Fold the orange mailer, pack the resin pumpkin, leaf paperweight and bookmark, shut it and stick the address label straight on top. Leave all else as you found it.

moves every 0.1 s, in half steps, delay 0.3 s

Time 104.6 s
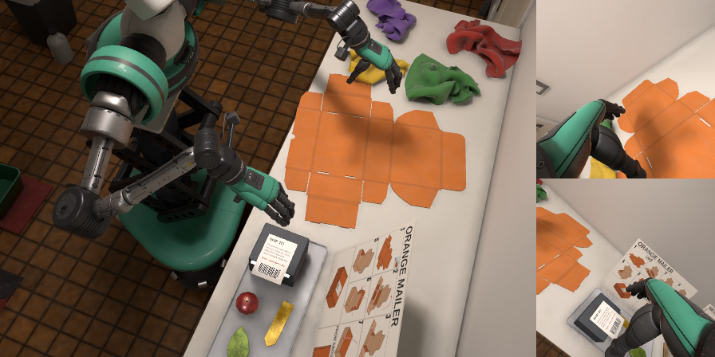C558 R496750398501600500597499476096t515488623i521606624m504606625r487607622l472604602e401745388 L567761498501600500403501524096t515512623i521394624m504394625r487393622l472396602e508756569

hold
R500492500e505504503 L500492500e495504491
R497478501e512502503 L497476501e485502475
R497464501e515496507 L498464499e478494466
R499466502e515492507 L498466499e475492464
Re515500507 L500484500e478504466
R502498501 L502500501e485512475
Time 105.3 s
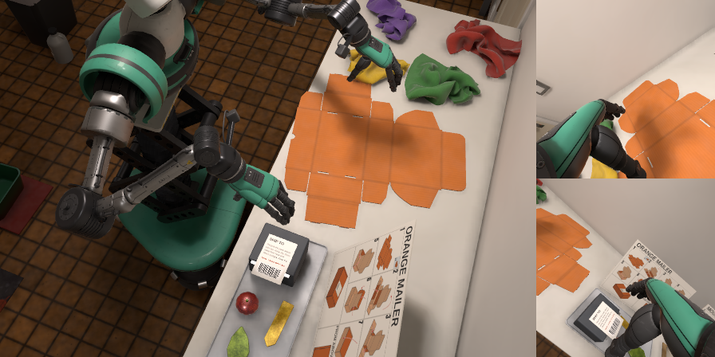C558 R496747398501600500597499476096t515488623i521606624m504606625r487607622l472604602e402745388 L567758498500600499403501524096t515512623i521394624m504394625r487393622l472396602e507757567

hold
hold
R500498500
hold
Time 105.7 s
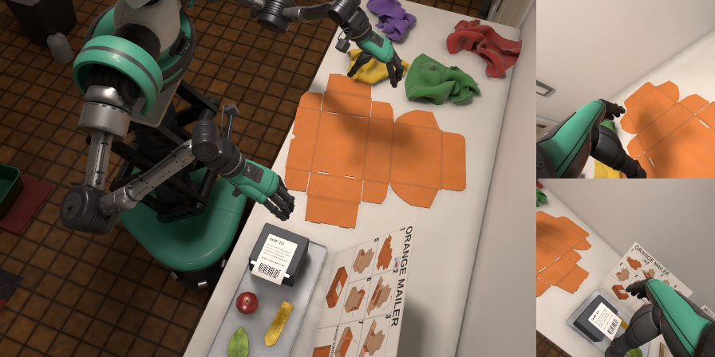C558 R496744398501600500597499476096t515488623i521606624m504606625r487607622l472604602e404745389 L567755498500600500403500524096t515512623i521394624m504394625r487393622l472396602e502757561

B499504497
B496515489
B492528478
B490537471
